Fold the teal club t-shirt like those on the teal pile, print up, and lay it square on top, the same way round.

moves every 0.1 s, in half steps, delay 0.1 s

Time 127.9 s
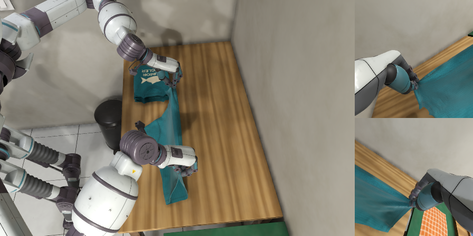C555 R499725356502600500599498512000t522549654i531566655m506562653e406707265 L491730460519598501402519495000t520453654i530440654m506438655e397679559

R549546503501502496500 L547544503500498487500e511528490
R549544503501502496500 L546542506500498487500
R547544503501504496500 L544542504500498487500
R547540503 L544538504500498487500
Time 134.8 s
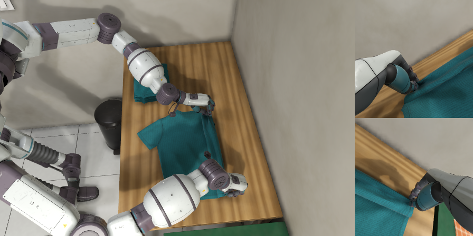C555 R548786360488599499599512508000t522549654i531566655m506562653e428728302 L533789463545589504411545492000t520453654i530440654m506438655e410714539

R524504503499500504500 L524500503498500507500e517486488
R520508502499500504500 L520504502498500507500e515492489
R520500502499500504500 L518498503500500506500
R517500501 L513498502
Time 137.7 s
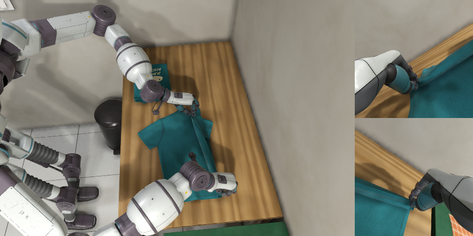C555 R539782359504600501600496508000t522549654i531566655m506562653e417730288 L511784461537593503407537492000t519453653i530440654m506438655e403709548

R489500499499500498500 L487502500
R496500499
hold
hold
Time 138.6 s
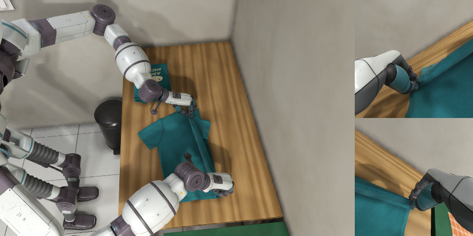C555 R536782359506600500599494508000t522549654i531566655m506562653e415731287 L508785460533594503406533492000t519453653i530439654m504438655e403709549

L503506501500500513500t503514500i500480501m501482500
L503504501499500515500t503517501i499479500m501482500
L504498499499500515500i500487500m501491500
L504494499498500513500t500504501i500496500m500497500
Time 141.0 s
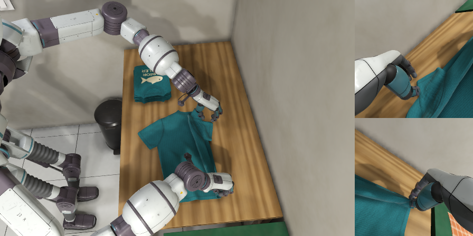C555 R536782359506600500599494508000t522549654i531566655m506562653e415731286 L530782451502600500402502517029t522467653i530417655m506418654e423695532

hold
hold
hold
hold
L501504497
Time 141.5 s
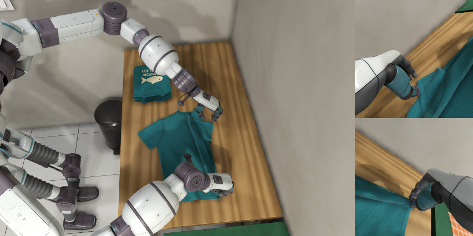C555 R536782359507600501599493508000t522549654i531566655m506562653e414731286 L530782451502600500402502518029t522467653i530417655m506418654e423696532

L504508494e506498492
L506514492
L507514489
L504520488
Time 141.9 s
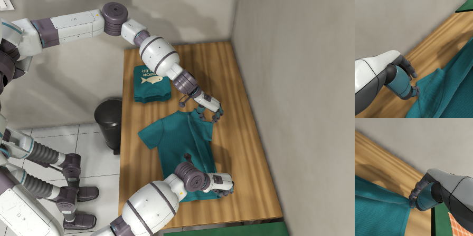C555 R536782359507600501599493508000t522549654i531566655m506562653e414731286 L531784450502600500402502517029t522467653i530417655m506418654e423696531

L505520490
L504522494
L503522497
L501522497
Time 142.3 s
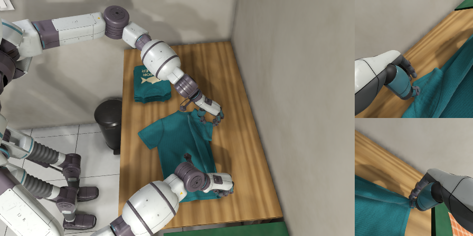C555 R536782359507600501599493508000t522549654i531566655m506562653e414731286 L532788448502600500402502517029t522467653i530417655m506418654e425698528

L501520497
L501518497
L502514499
L500508500
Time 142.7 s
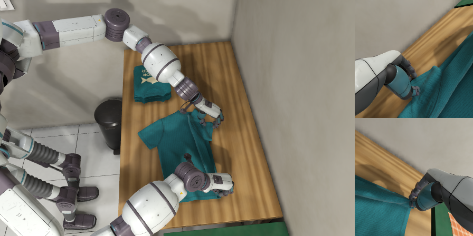C555 R536782359507600501599493508000t522549654i531566655m506562653e414731286 L532792447502600500402502518029t521467653i530417655m506418654e425701527

Lt500499500
hold
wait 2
Lt500497500i500504500m500503500
Lt500495500i500505500m500505500
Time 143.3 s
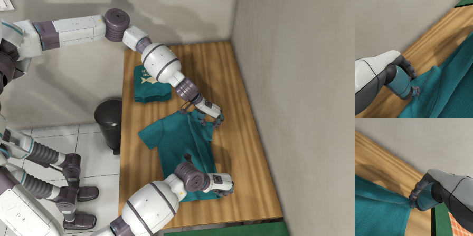C555 R536782359507600501599493508000t522549654i531566655m506562653e414731286 L532792447501600500402501517029t521467653i530417655m506418654e425701526

Li500505500
Lt500495500i500505500m500505500
Lt500495500i500505500m500505500
Li500506500m500505500
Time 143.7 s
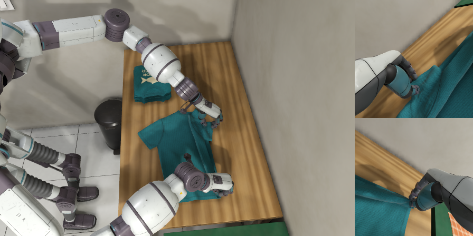C555 R536782359507600501599493508000t522549654i531566655m506562653e414731286 L532792447501600500402501517018t521463653i530424655m506424654e425701526

Lt500495500i500506500m500505500
Lt500495500i500506500m500505500
Lt500494500i500506500m500505500
Lt501494500i500506500m500505500
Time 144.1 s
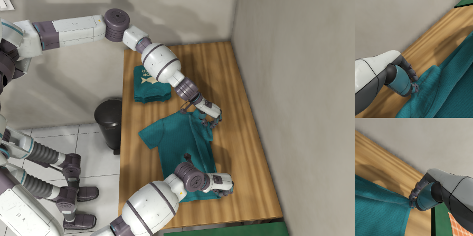C555 R536782359507600501599493508000t522549654i531566655m506562653e414731286 L532791447501600500402502517007t521459654i530431655m506430655e425701526

Lt501493499i500507499m500505500
Lt500493499i500506499m500505500
L500508500t500497499m500506500
Lt501484495i499510496m500505497
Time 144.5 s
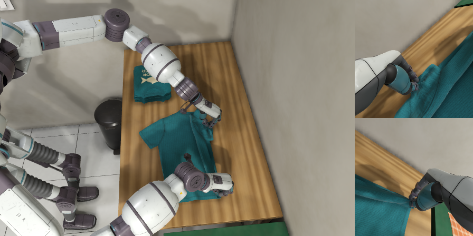C555 R536782359507600501599493508000t522549654i531566655m506562653e414731286 L532791447502600500402502517000t521456654i530437655m506436656e425701526

Lt503469488i499520491m501510494
Lt506458481i498527487m501513492
Lt506459481
hold
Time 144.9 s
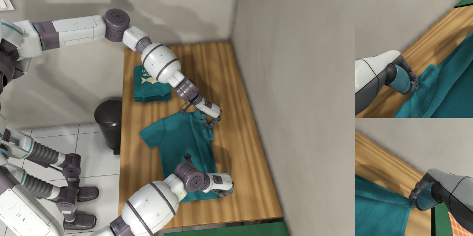C555 R536782359507600501599493508000t522549654i531566655m506562653e414731286 L532792447502600500402502518000t521451653i529440654m505439653e425701526

hold
hold
Lt506462482
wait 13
R504500501 L503496503499498498500e501492502
R509498501499500503500 L506486504
R513498502 L509474503499496496500
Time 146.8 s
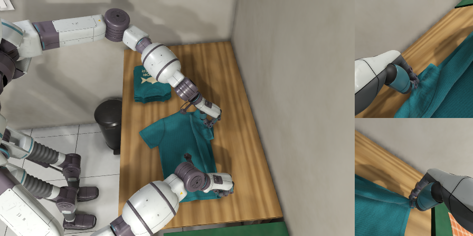C555 R537782359507600501599493508000t522549654i531566655m506562653e415731286 L533791447502600499401503517000t520450653i530441654m504439653e425701526

R515500501499500504500 L513470502498496494500
R517502501 L518470503499496492500
R520500502499500504500 L525474504499494492500
R522502501 L531478504499494492500
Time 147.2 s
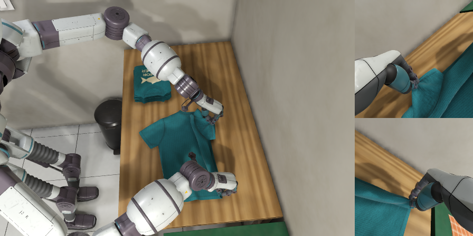C555 R540782359504600500600496508000t522549654i531566655m506562653e417730289 L536785448507600499401507514000t520450653i530441654m504439653e425699527

R524502503499500504500 L538480506499492492500
R523504501 L542484507499492490500e510496486
R524504503499500504500 L547486508499492490500e513500481
R524504503 L551488508501492489500e513504477
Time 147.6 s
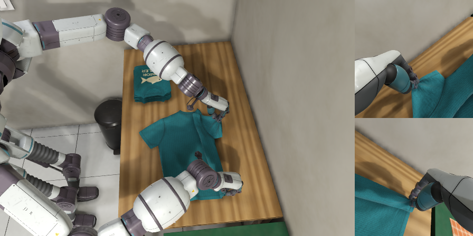C555 R545782360501600500600499508000t522549654i531566655m506562653e421730293 L544781449513599498401513508000t520450653i530441654m504439653e426699525

R526504502501500502500 L552494504501494491500
R526508502501500502500 L552500504499494492500
R526508502499500503500 L550502504499494492500
R524508503499500503500 L548504505499494492500
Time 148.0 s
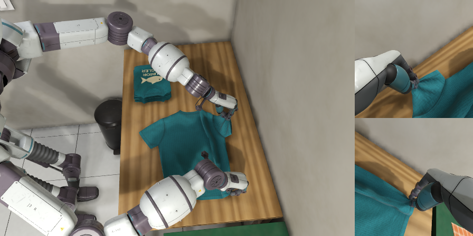C555 R550783360498600500600502508000t522549654i531566655m506562653e425729298 L555780450518598499402518504000t520450653i530441654m504439653e429700519

R522506503 L546506506500496494500
R520506502501500502500 L544508504500496494500e517506463
R517506501 L541508503
R515506501 L534506501501498496500
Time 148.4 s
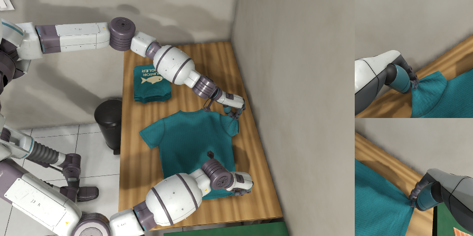C555 R554784361497600500600503508000t522549654i531566655m506562653e428728303 L565781451522597499403522501000t520450653i530441654m504439653e433702512

R511508501 L526510502
L516506503501498497500
R502500499
hold
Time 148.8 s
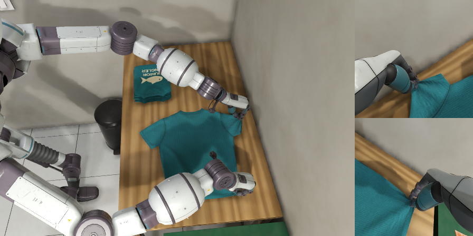C555 R556786361497600500600503508000t522549654i531566655m506562653e430728305 L570783452524597500403524500000t520450653i530441654m504439653e435703506

hold
R500500500
hold
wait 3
R498498501 L496490499499500498500
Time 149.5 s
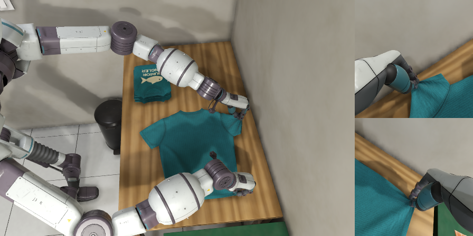C555 R556785361497600500600503508000t522549654i531566655m506562653e430728305 L570783452524597500403524500000t520450653i530441654m504439653e435704506

R496496499501500496500 L489478499501498496500
R491494499500500494500 L483468499500498494500
R489494499501500491500e485502475 L478464497500498494500
R489492499501500489500 L474464498499496492500
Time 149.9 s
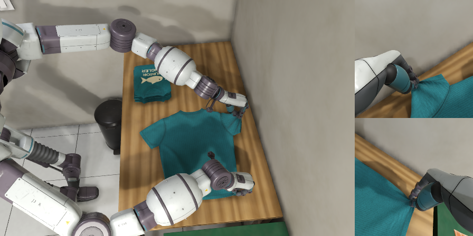C555 R555785361500600500600500508000t522549654i531566655m506562653e428729304 L567778452527596500404527499000t520450653i530441654m504439653e433703510

R487494498501500489500 L469464496499496492500e485490537
R487494498500500487500 L465468497501494491500e483492537
R485494499502500487500 L461468496501494491500e480496536
R482496497501500485500 L451476493501494491500e477506537
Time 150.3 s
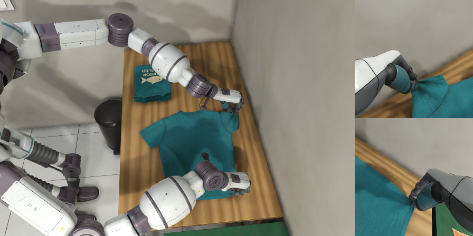C555 R553783360509600500599492508000t522549654i531566655m506562653e425730298 L561770451534594502406534495000t520450653i530441654m504439653e430701518

R482492496503500482500 L446472495501492489500e473506540
R477496499503500482500 L437476494501492489500e473510539
R476496497503500482500 L432480493503492489500e472512537
R477496499500500481500 L430486492503490489500e475512532
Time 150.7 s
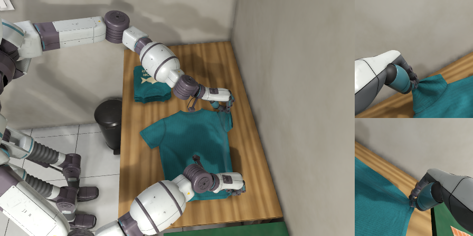C555 R549782360520598502598480508000t522549654i531566655m506562653e418733292 L550764450541591504409541491000t520450653i530441654m504439653e425703526

R476500497500500481500 L428494492501490489500e475516527
R478500499502500480500 L430502492501490489500e477520520
R480502498502500480500 L432510491503490491500e480524515
R480508496503500482500 L432524491503490491500e482530510
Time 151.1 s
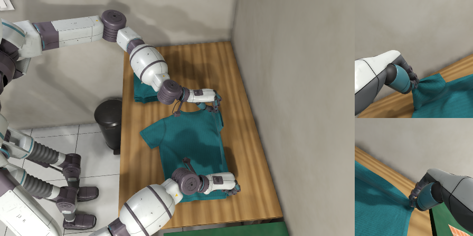C555 R545781360534594503594466507000t522549654i531566655m506562653e411737287 L535763449548587508414549485000t520450653i530441654m504439653e419706532

R480508496503500482500 L434528492504490492500e481532506
R480506498501500483500 L436534492504490492500e484532501
R483506499501500483500 L441534492502492493500e485532499
R483510499501500485500 L446540495503492495500e487532498
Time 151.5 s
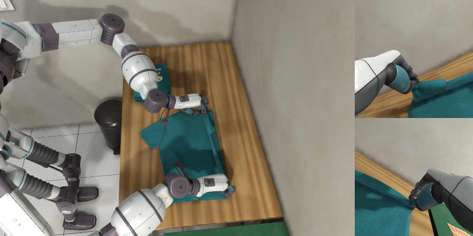C555 R541782359546589504588454507000t522549654i531566655m506562653e401743284 L521769447554583513419555480000t520450653i530441654m504439653e414714534

R487508500501500485500 L454536496503492497500e490528495
R487510500500500487500 L460536494501494497500e492528494
R487510500501500489500 L462538494501494497500e492528494
R489510499501500489500 L467540496501494497500e493528492
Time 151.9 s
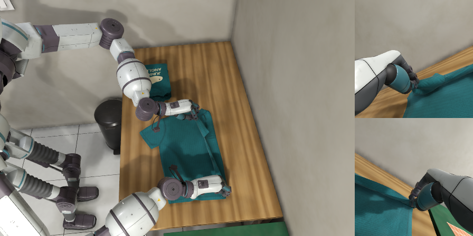C555 R539783359553584504584446507000t522549654i531566655m506562653e397747284 L513775447555582516421557477000t520450653i530441654m504439653e413718533

R491508499501500489500 L472536497e492524490
R491510499499500492500 L476536497502496499500e493524492
R495508497500500494500 L480532496502496499500e495520491
R496508499500500494500 L482532496e497518491
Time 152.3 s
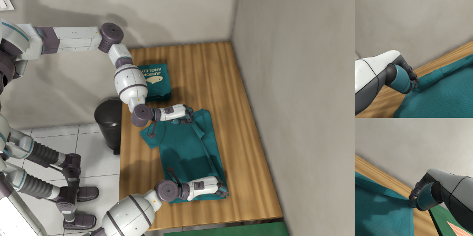C555 R538785359559581505580441507000t522549654i531566655m506562653e392752285 L507782446556581518423559475000t520450653i530441654m504439653e411723532

R497506499 L487524498500498500500
R496506501501500497500 L492516501500498500500
hold
hold
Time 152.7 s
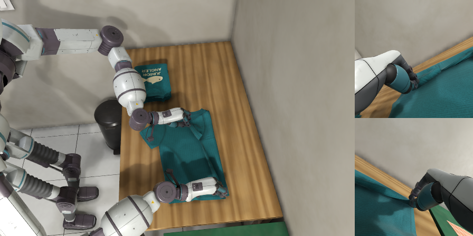C555 R537786359561579505579439506000t522549654i531566655m506562653e390754286 L505786446556581519423559474000t520450653i530441654m504439653e410726531

hold
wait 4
R502496499499500504500t504538482i498475488m501491495 L503500501497500505500t506465483i498521489m502509495
R504496499497500511500t502521491i498488494m501501499 L504498501496500512500t504481492i499505497m502499498
R504494501498500520500t501497498i499510500m500514501 L504498501493500517500t502505499i500487501m501486501
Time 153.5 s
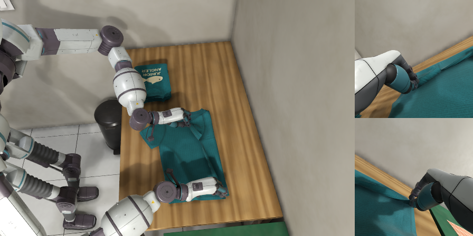C555 R537785359560580505580440506000t521549654i530566655m505562653e390754286 L505787446554582518422557473000t520450653i530440654m504439653e410726531

R502498499497500524500t501485500i500516500m500519502 L503502501492500522500t501517501i500485500m501482501
R500496500498500526500t501482500i501516499m500518501 L503502503491500524500t501520502i500482501m501481502e506480506
R498498501499500528500m500509501 L503502501490500527500t500513501i500487500m501490501
R497498499498500532500t500495500i500503500m500502500e545450489 L500502500491500528500t500504500m500497500
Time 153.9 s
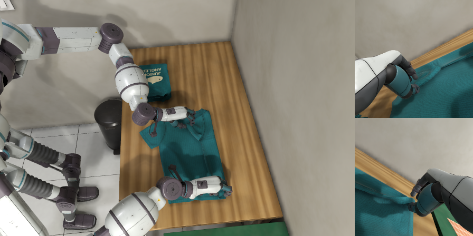C555 R537785359543590504590457507028t521534653i530583654m506583655e399744283 L505787446538592513414540470028t522466653i530420655m506417655e411722532

R493500498497500535500i500500501 L496504499490500533500
R487500498497500535500 L489504497488500534500m500501500
R479500501499500534500t500501500i500499500 L483500493487500532500e508480504
R474500498499500534500 L473502490491500528500e505482503
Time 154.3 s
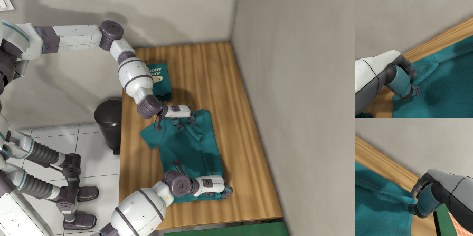C555 R534786359524597502597476508029t522533653i530583655m506583655e405737282 L502789445519598506407520468029t522467653i530418654m506418654e412720533

R468500498498500532500 L471498489491500524500e503488503
R465500497498500526500 L465500489492500522500e499496504
R461502498499500522500 L461502490495500516500e497498505
R461496496498500513500 L460496488
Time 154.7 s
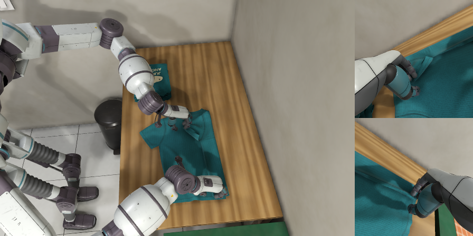C555 R526787358503600500600496508028t522534653i530583655m506583655e409732282 L495789443502600500406502467029t522467653i530418654m506418654e412718534

R458490495 L460492486
R454486496 L458486489
R457478497 L461476490
R461470496e482480472 L466468492
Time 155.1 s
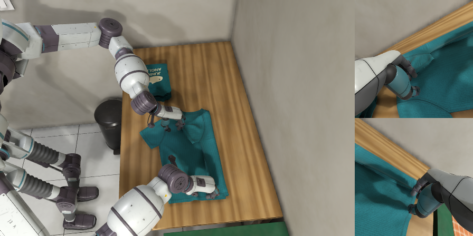C555 R517785357500600500600500508028t522534653i530583655m506583655e406731278 L487787440501600500405501467029t522467653i530418654m506418654e411719535

R463468497e485478473 L469466496
R467466496 L476466497
R470474499 L480474498
R484484497 L489482499
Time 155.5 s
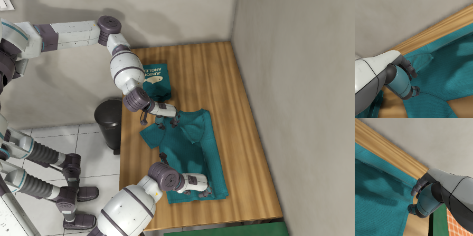C555 R509778357500600500600500508028t522534653i530583655m506583655e402727272 L481780439501600500405501467029t522467653i530418654m506418654e410717537

R496494499 Le505490503
hold
hold
hold
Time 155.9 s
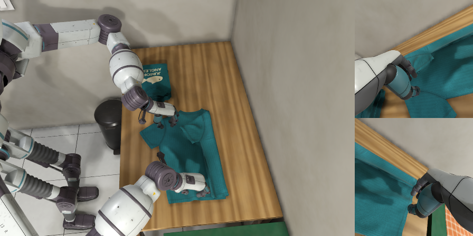C555 R508777357499600500600501508028t522534653i530583655m506583655e402727271 L480778439501600500405501467029t522467653i530418654m506418654e411715538

hold
hold
hold
L499502498
hold
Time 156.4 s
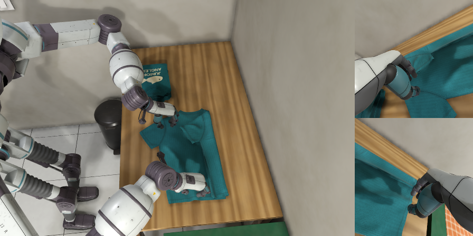C555 R508777357499600500600501508028t522534653i530583655m506583655e402726271 L480778439501600500405501467029t522467653i530418654m506418654e411715538

hold
hold
R489500499 L487500500500498500500
R478500499 L475500500500494500500
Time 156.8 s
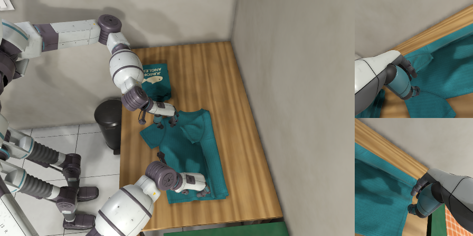C555 R508777357499600500600501508028t522534653i530583655m506583655e402726271 L480778439501600500405501467029t522467653i530418654m506418654e411715538

R467502496 L461500498500492500500
R463504496 L454500496500490500500
R457506497 L448502494501490502500e494510500
R457506497 L446504495501490502500e495510497
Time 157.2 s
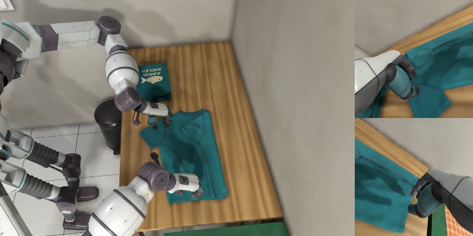C555 R501777356500600500600500508028t522534653i530583655m506583655e398726268 L471778439501600500408501462029t522467653i530418654m506418654e409718538

R456510496 L446506495500490500500e493514498
R459514497 L444514496501490502500e491522497
R463518496500500500500 L446518497501490502500e491522497
R467520496 L451522497500492500500e491522497
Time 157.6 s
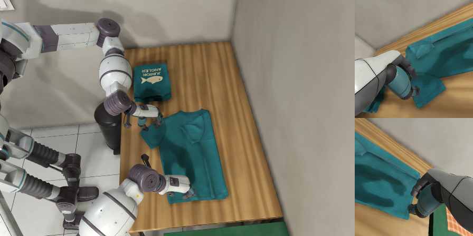C555 R493779356500600500600500508028t522534653i530583655m506583655e393725264 L460780438500600500411500455029t522467653i530418654m506418654e407721538

R472524499 L460524499500494500500
R480518498 L468522498501496502500
R489510499 L483512499
R496504499
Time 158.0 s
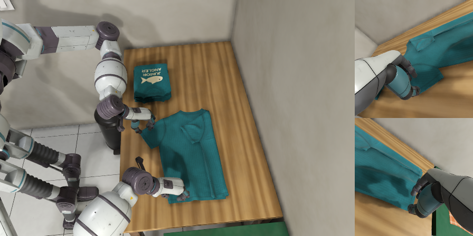C555 R487783355500600500600500508028t522534653i530583655m506583655e389726262 L452785438500600499412500452029t522467653i530418654m506418654e405725537

L500502500
hold
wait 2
R500504500 L500504500
R498510501 L500508500
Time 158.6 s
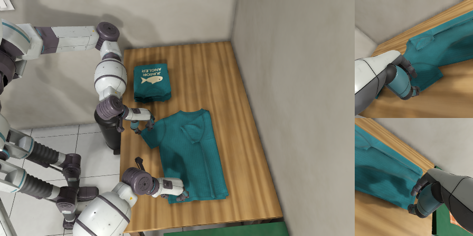C555 R487784355500600500600500508028t522534653i530583655m506583655e389726262 L452785438500600500412500452029t522467653i530418654m506418654e405726537

R498514501 L501514502
R498516501 L501516502
R500516500 L501518502
R499518503 L501518502
